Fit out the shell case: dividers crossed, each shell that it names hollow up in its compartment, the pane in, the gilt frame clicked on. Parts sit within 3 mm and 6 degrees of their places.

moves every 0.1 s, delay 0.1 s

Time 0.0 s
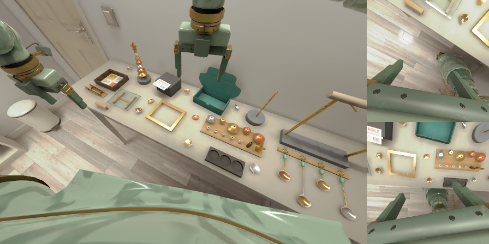C557 R511561331500600500598500483110e573507294 L398583322500600500599500483110e368509259

hold
B501502500
B503507500
R499500500 L499500500 B506513500
B510520500
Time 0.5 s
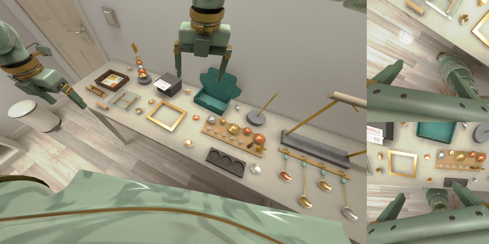C557 R511561331500600500598500483110e573507294 L397583322500600500599500483110e368509259

B513526500
B515532499
B518537499
B520543499
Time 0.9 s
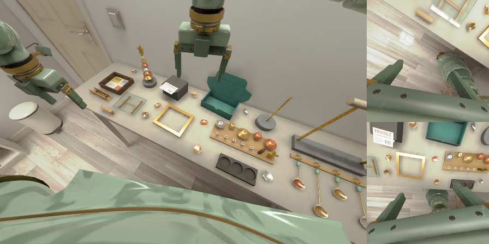C557 R511561331500600500598500483110e575507293 L397583322500600500599500484110e370509258

B522548500
B525552500
B527555499
B527558499
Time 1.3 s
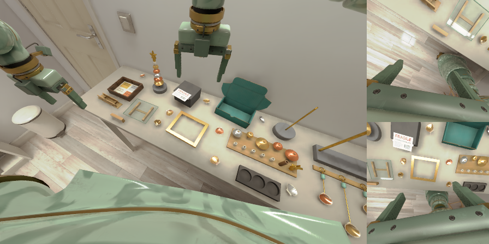C557 R511561331500600500598500483110e576507293 L398583322500600500599500484110e371509257

B528559499
R500499499 B529561499
B529561500
B530563500
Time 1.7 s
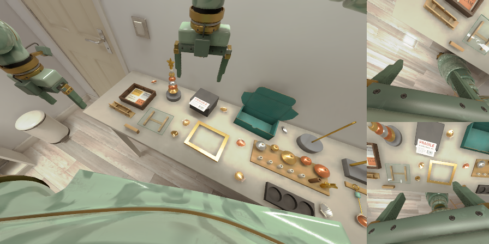C557 R511561331500600500598500483110e576507292 L398583322500600500599500483110e371509257

B529562499
L500500500 B528560499
B527556499
B526554499
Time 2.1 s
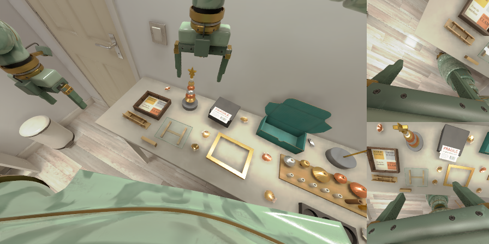C557 R512561331500600500598499483110e576507292 L398584322500600500599500483110e372509257

B524549500
B522546500
B519541500
B517536499
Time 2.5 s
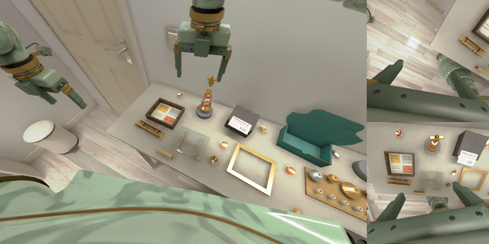C557 R512561331500600499598499483110e576507293 L398584322500600500599500483110e371509257

B514530499
B512524500
B509518500
B506512500
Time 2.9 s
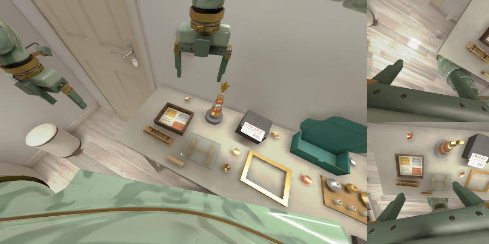C557 R512561331500600500598499483110e574507294 L398584322500600500599500483110e370509258

hold
hold
hold
hold
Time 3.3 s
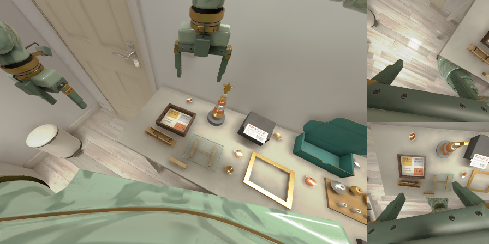C557 R511561331500600500598500483110e573507295 L398583322500600500599500483110e368509259

hold
L507506491499506498493
L516511481497513497477
L523516473495521495500
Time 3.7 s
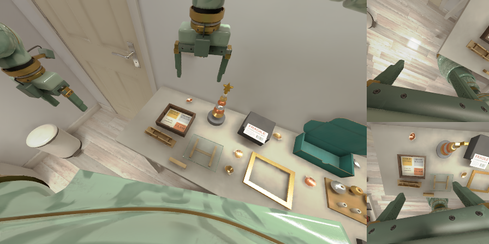C557 R512561331500600500598500483110e573507294 L400585319502600498597498477091e368510258

L529522469494528493487
L534525469495531493500
L536525472497531494487
L540524479498532495500
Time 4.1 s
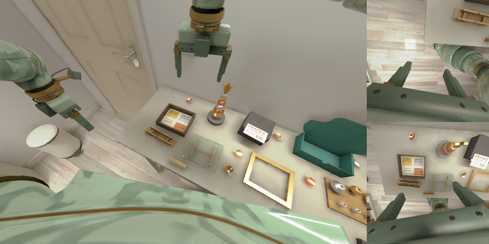C557 R512561331500600500598500483110e573507294 L413595307508599489579487440062e366517259

L542524487499533495488e499596519
L540523496501533496500e513609521
L541521504503533497489e526590527
L545520510504534498500e535569533
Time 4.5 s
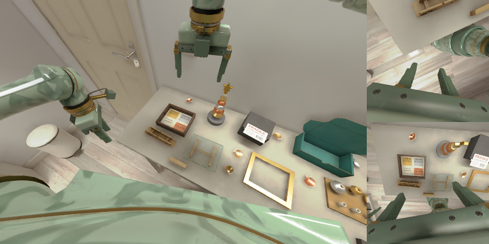C557 R512561331500600500598500483110e573507295 L431606303508598485539483410039e367552267

L546519514505534498490e541553534
L546519517507534499500e544543532
L545518519508533500490e545534530
L544517521509532501500e544526526
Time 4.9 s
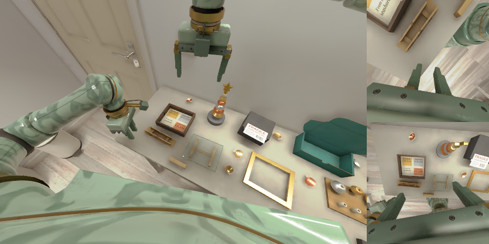C557 R511561331500600500598500483110e573507294 L450614309503599490489490401018e384577281

L541517521508530501500e539517522
L530517515506521501500e529515511
L516517509504512500500e518516499
L505512503
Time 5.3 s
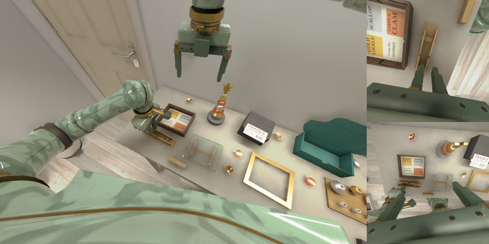C557 R511561331500600500598500483110e573507294 L465622317499600499453499412018e401586291

L501504500501501499497
L500500499500500500497
hold
hold
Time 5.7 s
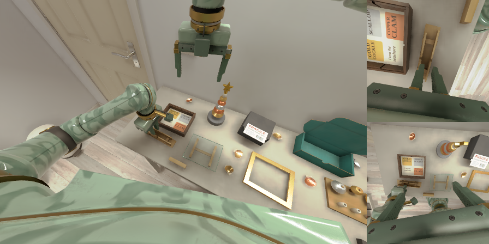C557 R511561331500600500598500483110e573507294 L466624318500600500451500413018e403588290

L499500499500500500497
hold
hold
hold
L502507497500499500500
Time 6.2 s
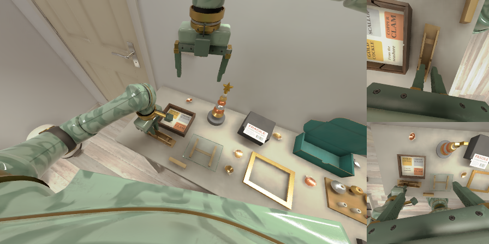C557 R511561331500600500598500483110e573507294 L466624318500600500451500413015e403588290

L503515494
L503518494
L502518495
L501516497500499500500e506512486
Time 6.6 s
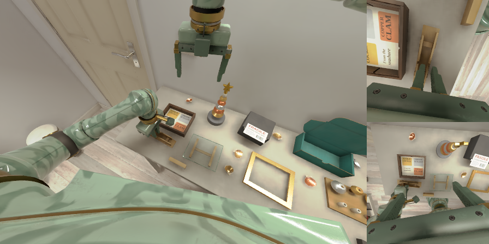C557 R511561331500600500598500483110e573507294 L467629316500600500451499413015e404592287

L501513499
L500508499
hold
L500500500
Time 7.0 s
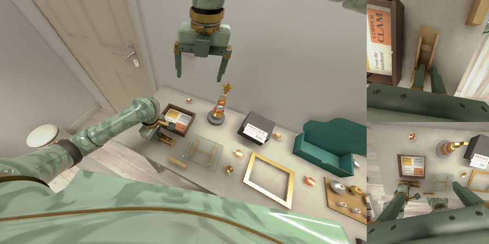C557 R511561331500600500598500483110e573508295 L467635316500600499452499412015e406596282

hold
L501499500500500500485
hold
hold
hold
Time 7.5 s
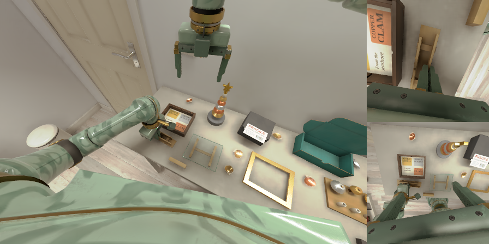C557 R511561331500600500598500483110e573507295 L467635316500600499452499412003e406596282

hold
hold
hold
L500488499
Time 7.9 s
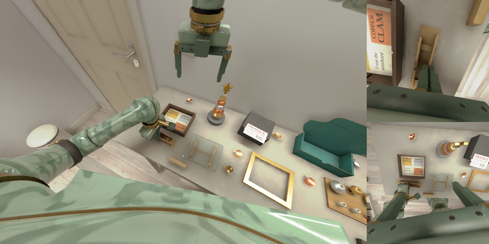C557 R511561331500600500598500483110e573507295 L467635316500600499452499412003e406596282

L501477501
L510474512503500498500
L521475524506499496500
L530484533509499495500e528505513
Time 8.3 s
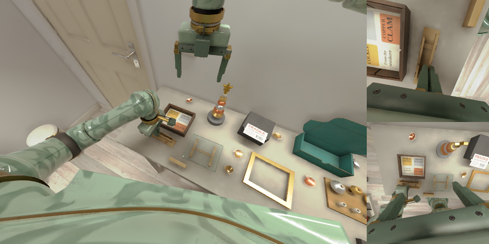C557 R512561331500600500598500483110e573508295 L469628318501600502452502412003e406592288

L535492539512499494500e537515505
L535497539512498494500e538516501
L533498537512498494500e535511500
L524503528509499496500e524507498
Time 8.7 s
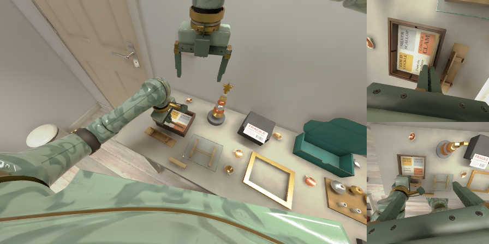C557 R511561331500600500598500483110e573507294 L483623334509598516455518413003e420595292

L514509517505499498500e513506497
L506507507
L501503502501500499500
hold
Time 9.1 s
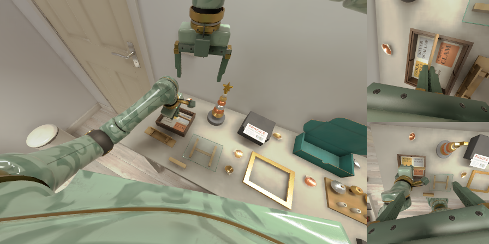C557 R511561331500600500598500483110e573507294 L490625342512596524457527414003e427597292

L499500499
L499500499
L497502498
L495505498500499500500
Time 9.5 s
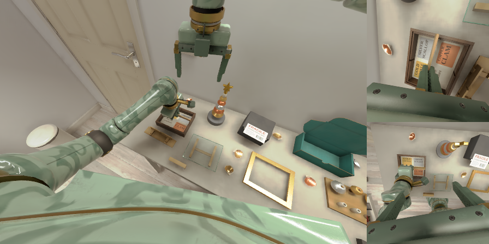C557 R511561331500600500598500483110e573507294 L490626343513596524457528414003e427598292

L495506498
L497505498
L499504499
L500503499
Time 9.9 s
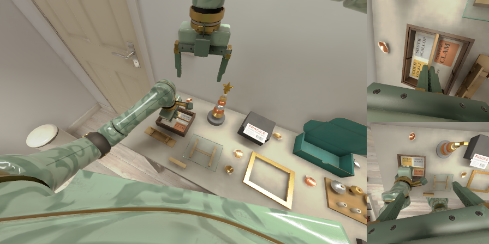C557 R511561331500600500598500483110e573507294 L488628342512596525458528414003e425598290

L499502499
L499501498
L499501498
L499501498499500501500
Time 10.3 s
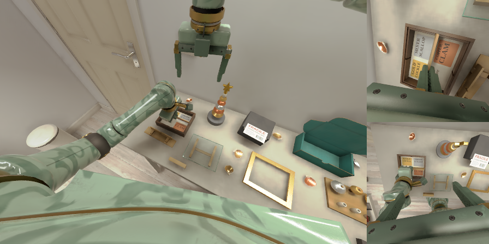C557 R511561331500600500598500483110e573507295 L488629342512596525458528414003e425599290

L499502499494500503500
L500502499490500505500
L501502500488500506500
L501502501488500506500
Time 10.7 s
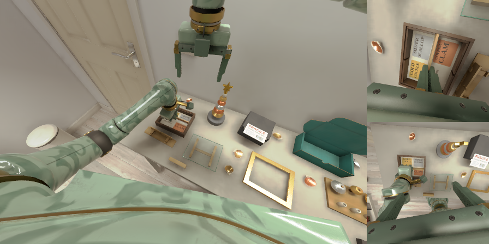C557 R511561331500600500598500483110e573507295 L488629341509598517457519412003e427597292

L501503501490500505500
L501503501492500504500
hold
L500499500499500501500
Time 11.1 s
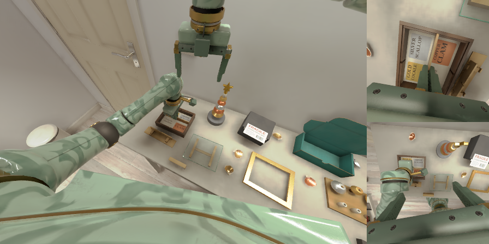C557 R511561331500600500598500483110e573507294 L488631342501600501456501410003e433593298

hold
hold
L500505500
L500510499
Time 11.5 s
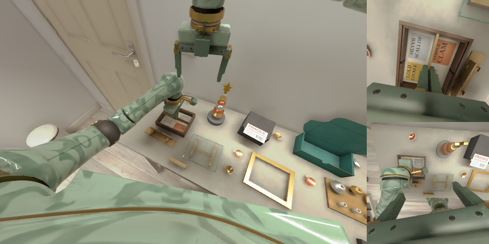C557 R511561331500600500598500483110e573507294 L488631342500600500456500410003e433593299

L500510499
L500508500e503505494
hold
L500502499500500500513
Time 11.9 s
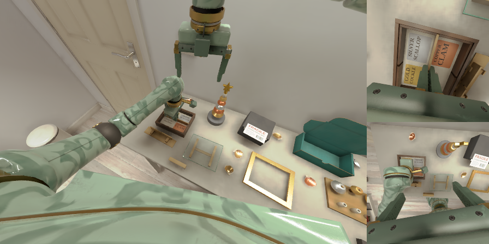C557 R511561331500600500598500483110e573507294 L488635342500600500456500410003e434594297

hold
hold
hold
hold
